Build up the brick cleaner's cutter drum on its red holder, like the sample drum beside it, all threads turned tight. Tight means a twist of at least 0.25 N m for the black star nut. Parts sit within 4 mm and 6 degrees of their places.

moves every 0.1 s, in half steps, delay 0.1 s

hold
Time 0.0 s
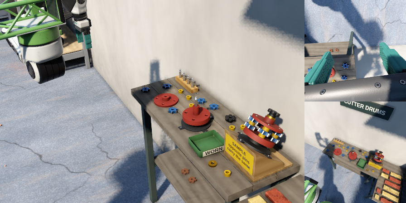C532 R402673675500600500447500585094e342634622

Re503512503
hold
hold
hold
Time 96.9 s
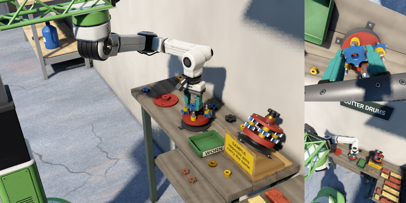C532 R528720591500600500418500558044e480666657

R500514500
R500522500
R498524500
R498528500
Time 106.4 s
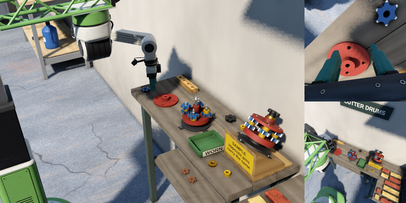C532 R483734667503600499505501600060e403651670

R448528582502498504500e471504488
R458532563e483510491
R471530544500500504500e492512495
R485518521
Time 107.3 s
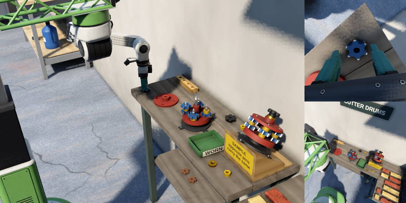C532 R471742684500600500505500600060e397653667

R504522506
R502530504502502500500
R500530500
R500518500
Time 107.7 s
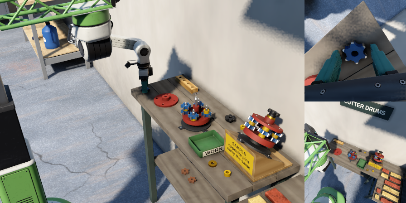C532 R472747685500600500505500600060e398656667

hold
hold
R500500498500500498473
hold
hold
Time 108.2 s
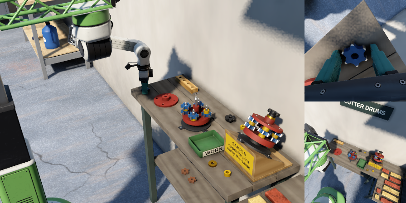C532 R472749685500600501505499600060e398658667

R500498500
hold
hold
hold
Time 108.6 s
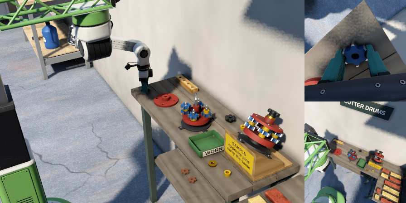C532 R472749685500600501505499600045e398658667

hold
R502496498
R515478483
R530460464
R546454443e529476516
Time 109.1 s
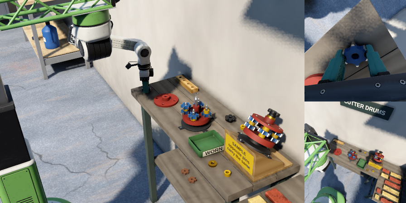C532 R474746682501600501505499600044e398657667

R559456428e548478521
R567456421
R567458421498502500500
R565458421
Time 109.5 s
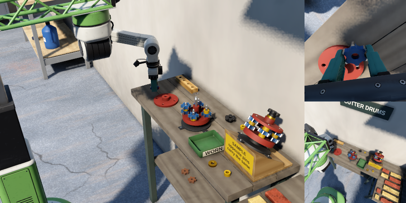C532 R489735665500600501506499600044e410652672

R567458421
R565458421e581490512
R564460419e587488510
R565458421500502500500e593488505
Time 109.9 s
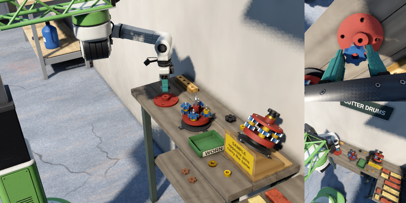C532 R501727650500600500506500600044e422651674

R567458421e594490501
R567458421e598490495
R565460421e597492489
R565460421e599490483
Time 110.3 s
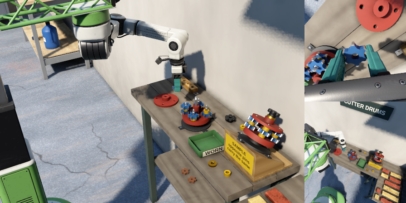C532 R515719632500600500507500600044e443649675

R565458421e601484477
R567458421500502500500e600484471
R567460421e598484465
R566466419e597486457
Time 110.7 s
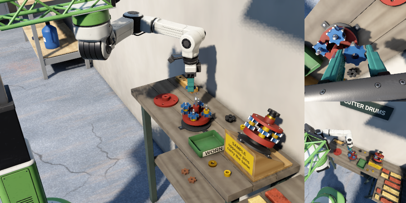C532 R530710615500600500508500600044e465646670

R563480421e591496451
R552518436e569514457
R537554455e546528467
R520566476
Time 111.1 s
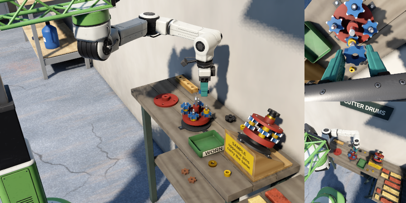C532 R542710600499600500508500600044e484645660

R507560491
R500536500
R500512500
hold
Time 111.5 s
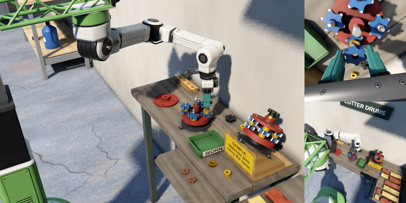C532 R544721598500600500508500600044e487652657

R498498500500502500500
R498498500
hold
R500500500
R500508500
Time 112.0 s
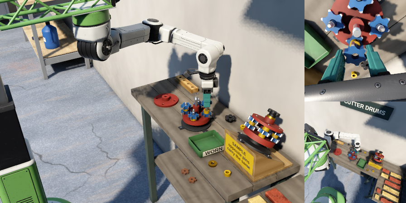C532 R544721598500600500509500600044e487652657

R498520498
R498526498
R500526500
R500522500
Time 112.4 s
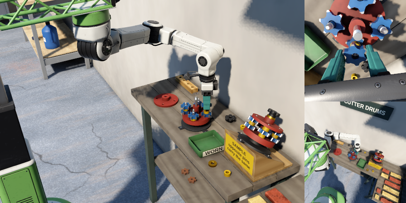C532 R544724598500600500509500600044e486655656

R500518500500500500510
R500510500500500500509
R500504500
hold
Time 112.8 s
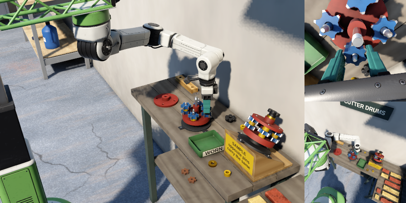C532 R544729598500600500509500600046e486657656

hold
hold
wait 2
R500470496500498498500e502478504
R499442488500498498487
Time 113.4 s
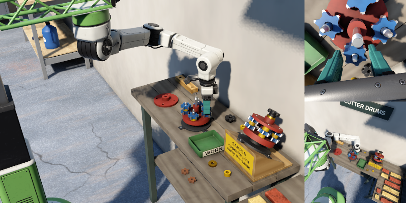C532 R544728598500600500508500600053e486657656

R495436462500494498500
R489452431500488500500
R488482411500484498500
R487510405500484498500e551510452
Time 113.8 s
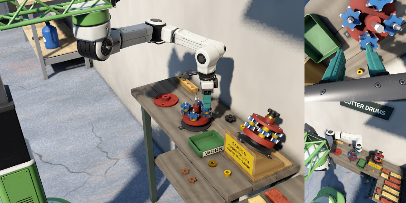C532 R542717585501600500500500600040e493652651

R489522403500482498500
R491524400500482496500
R497526400500482496500
R503528402500482498500e551522424
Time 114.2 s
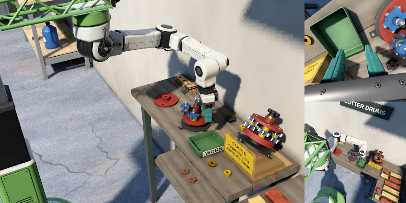C532 R540721566503600500489500599040e501655642

R509526403500482498500e548520418
R515526403502484496500e546518413
R521526404502484496500e542516409
R527526406500482496500e535518405
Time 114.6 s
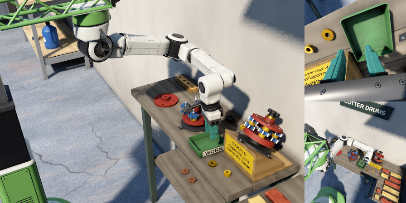C532 R543727545505600502476499597040e512660624

R532526408500482496500e528518408
R536526407500484496500e523514404
R536530411500484496500e519510402
R532534419500484498500
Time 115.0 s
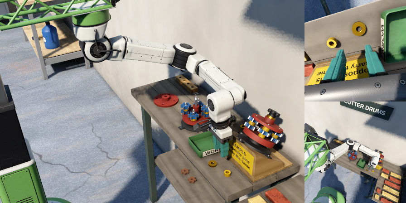C532 R551734522507600503462500592040e520664598

R524538442500490498500
R516540467500494498500
R507526485
hold
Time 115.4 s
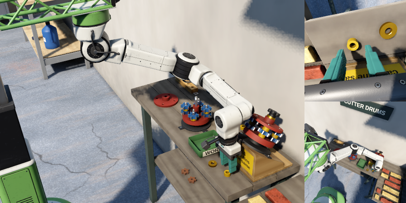C532 R554742514507600504456499590040e520667587

hold
hold
R496510498
R492520495
R494530496
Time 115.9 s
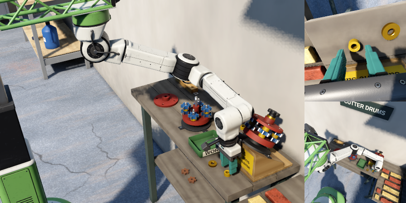C532 R554743513508600504456500590040e520668586

R498530498
R500520500
hold
hold
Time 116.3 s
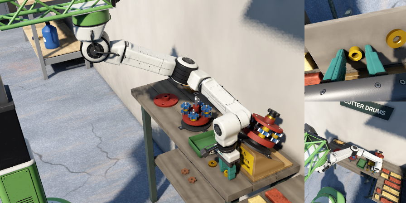C532 R553749512508600504456500590040e518671585

R500498500500500498473
hold
R500500500500500500500
hold
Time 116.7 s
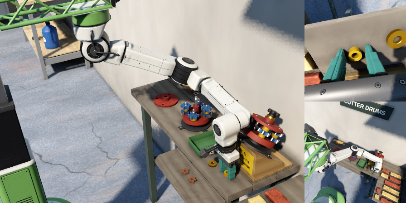C532 R553749513508600504456500590040e518671585

hold
hold
hold
hold
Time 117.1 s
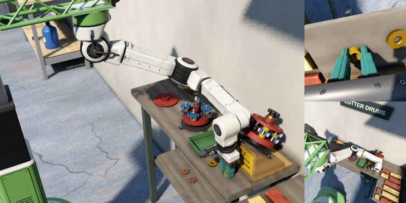C532 R553749513508600504457500590023e518671585

R498496504
R491478519
R485460539e506478550
R476454562e501476574
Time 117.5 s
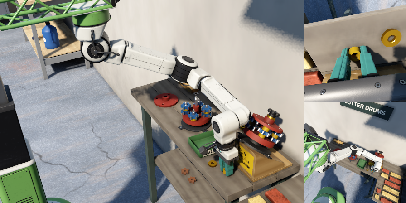C532 R552744517509600504457500590023e519669591

R467456579e492482591
R462458589e485484597
R464458591e481480594
R466458591e474478592
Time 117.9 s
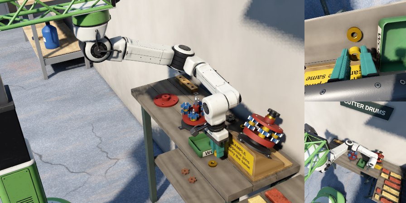C532 R545736532509600503457501590023e517666606

R466458589e470478588
R470458590e464476589
R474458592e460472587
R481458594
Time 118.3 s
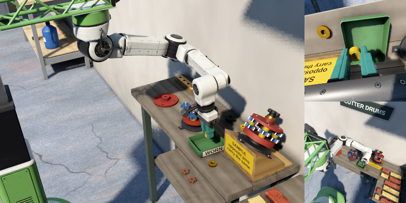C532 R539727552509600504457501590023e511662626

R483458593
R489456595
R493458595e443466572
R497458594e441460568
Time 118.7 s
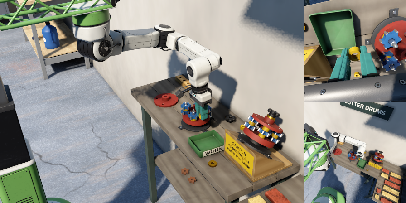C532 R535718573508600504457500590023e499656644

R499458594
R503458594
R505460596
R505470596
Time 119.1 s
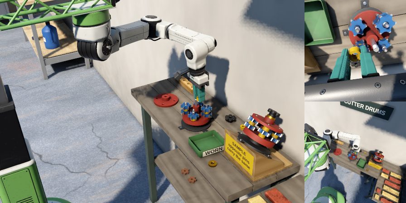C532 R536709593508600504457500590023e486649658

R505488594e442484534
R505524574e456502523
R504554550e469524512
R502564524e482536503
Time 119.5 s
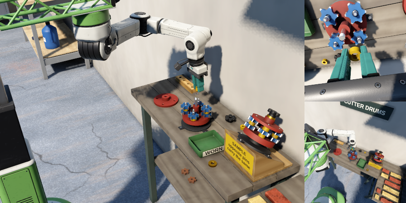C532 R537710611508600504457500590023e473646666

R499556510e492530499
R500534502
R500510500
hold
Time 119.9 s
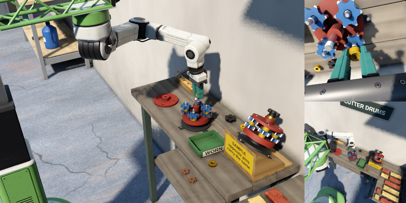C532 R537720614508600504457500590023e471652666

hold
R500510500
R500522500
R500528500
R500526500
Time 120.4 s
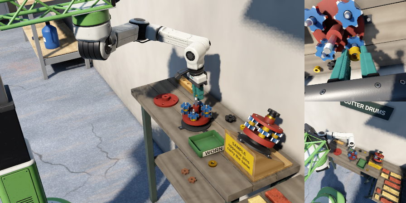C532 R537723613508600504457500590023e471654666

R500522500
R500520500500500500510
R500512500
hold
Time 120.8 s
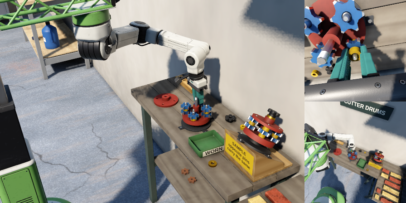C532 R537728614508600504457500590023e471657665

hold
hold
hold
R502468498
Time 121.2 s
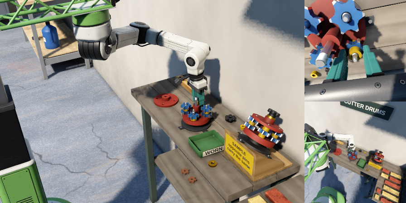C532 R537728614508600504457500590033e471658665

R508436495500500500507e512460503
R527428484502500498500
R552442470504500494500
R571484459503500492500
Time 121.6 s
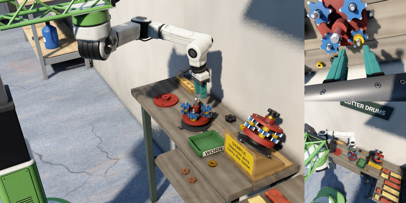C532 R541716611510599505457500590034e474651665

R581526454505500492500
R585550452505500490500e572522445
R585554452505500490500e568522441
R583554454503500490500e562530437
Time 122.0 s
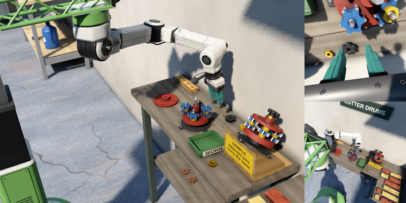C532 R559722601516598508456500590040e489653655

R583556454503500490500e557532434
R583556454505500488500e555528430
R581554454505500490500e551528426
R564550463503500492500e540526437
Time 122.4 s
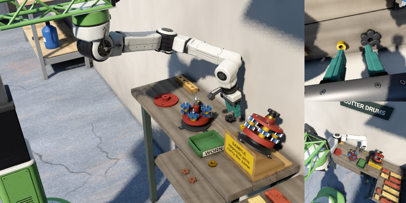C532 R577734591523597511456500590040e502659641

R542544477504500494500
R521526490
R508510495
hold
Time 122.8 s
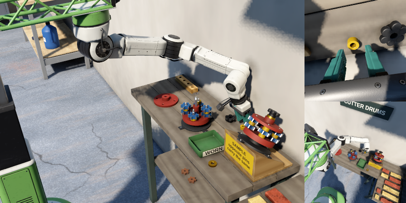C532 R585741587526596513456499590040e508663630

hold
R496510496500502498500
R494522494
R496530496
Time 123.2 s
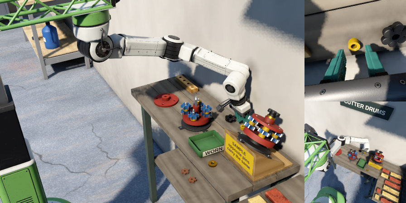C532 R584743586527596513457500590040e508664630

R498528498
R498518498
R500506500
hold
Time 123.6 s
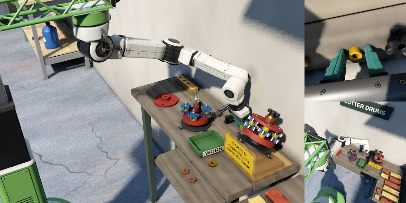C532 R584748586527596513457500590040e507667629

R500498500500500500473
hold
hold
hold
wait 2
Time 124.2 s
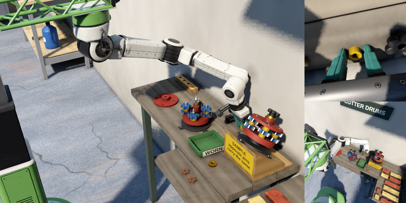C532 R584748586527596513457500590027e507667629

hold
hold
R498494500
R496470500
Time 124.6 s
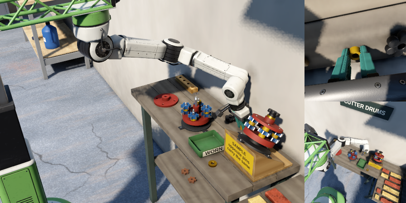C532 R584748586527596513457500590022e507667629

R488440501e500464522
R466424502e491454539
R444422506e478458552
R422436508e466466559
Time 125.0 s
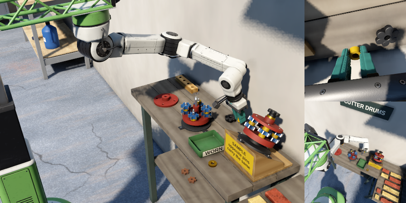C532 R577733586527595513457500590022e505659637

R408450509e460476557
R402462509e456480555
R400464509e456482551
R398466509e455482547
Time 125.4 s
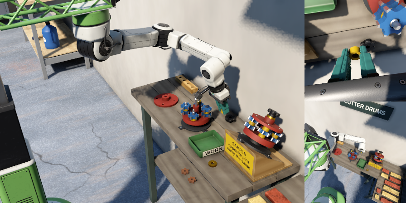C532 R560724588527595513457500590022e498655646

R398466507e455482545
R398468507e457484539
R402476509e456490535
R424498507e466500525
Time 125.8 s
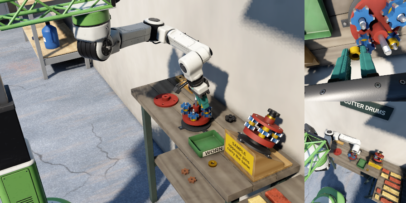C532 R538717590527595513457500590022e488651656

R450518504e477512514
R476518500e488512507
Re496506502
hold
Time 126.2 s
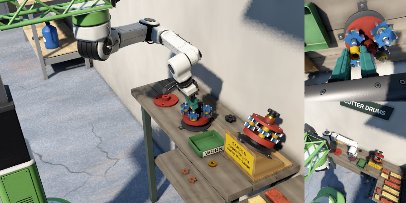C532 R529719591527595513457500590022e483652659

hold
hold
R500510500
R500522500
R500528500
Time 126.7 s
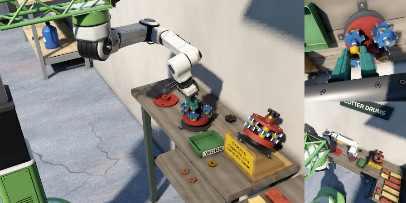C532 R529721591527596513457500590022e482654659

R500526500
R500524500e498510500
R498520500498500500511e498506498
R498512500
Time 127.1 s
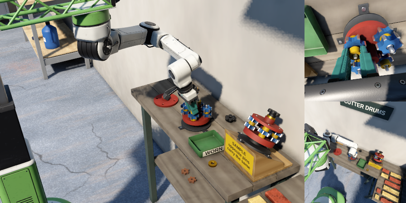C532 R529726591527596513457500590022e482656659

hold
hold
hold
hold
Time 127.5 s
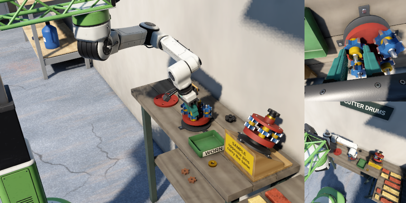C532 R529728591527596512457501590033e482657659

R498466504
R495436514500500502522
R479436542498502506500
R465458573497506510500e421456550
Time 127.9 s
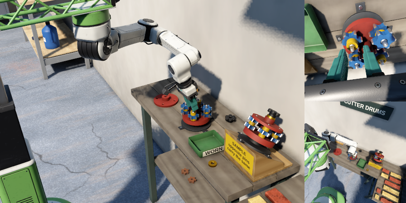C532 R528719593526596512457500590033e481653661

R458488591495508510500e396464554
R455512595495508512500e379504547
R453524598495506512500e374532533
R453526598495506512500e381518524
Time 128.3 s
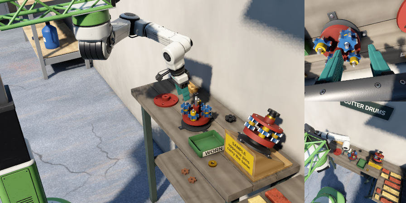C532 R518718613518598507462500593055e459648671

R455526597495508512500e399498515
R455526597497508512500e410496508
R455526599497508512500e412518500
R453528598497508512500e419522496
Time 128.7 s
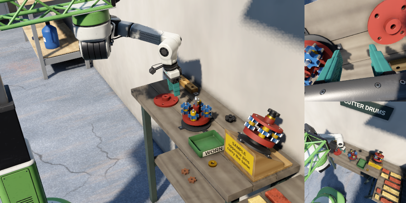C532 R509724634509600503467500595055e436650675

R456538591497508512500e439514494
R464546579497506510500e460510495
R476554554498504506500
R486554529500502504500
